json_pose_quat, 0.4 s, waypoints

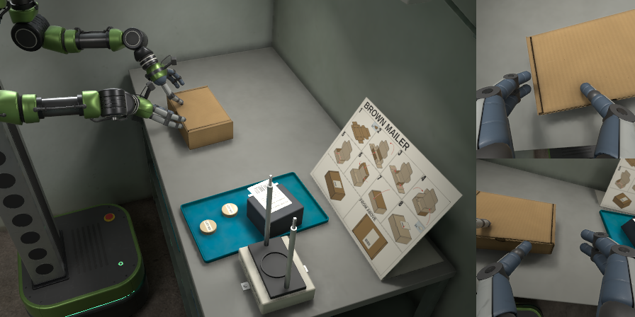R 427 -175 943, 85 -5 -53, 10 -96 25, 76, tips 0 -47 146, 12 47 147, -12 46 147. L 496 25 901, 59 -2 -80, -24 -96 -15, 77, tips 0 48 145, 12 -46 147, -12 -46 147. Base. Camera 175 -1364 1814, 28 70 -66, 93 -37 0
{"right": {"position": [0.427, -0.175, 0.943], "rotation": [0.087, 0.868, 0.107, 0.478], "gripper": 0.076, "thumb": [0.000, -0.047, 0.146], "index": [0.012, 0.047, 0.147], "middle": [-0.012, 0.046, 0.147]}, "left": {"position": [0.496, 0.025, 0.901], "rotation": [0.035, -0.939, 0.141, -0.310], "gripper": 0.077, "thumb": [0.000, 0.048, 0.145], "index": [0.012, -0.046, 0.147], "middle": [-0.012, -0.046, 0.147]}, "base": [0.000, 0.000, 0.000]}

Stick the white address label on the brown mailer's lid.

{"right": {"position": [0.467, -0.229, 0.953], "rotation": [0.136, 0.911, 0.132, 0.365], "index": [0.012, 0.046, 0.147], "middle": [-0.012, 0.045, 0.147]}, "left": {"position": [0.500, 0.024, 0.915], "rotation": [-0.013, -0.952, 0.106, -0.287], "gripper": 0.076, "thumb": [0.000, 0.047, 0.145], "index": [0.012, -0.045, 0.147], "middle": [-0.012, -0.047, 0.146]}}
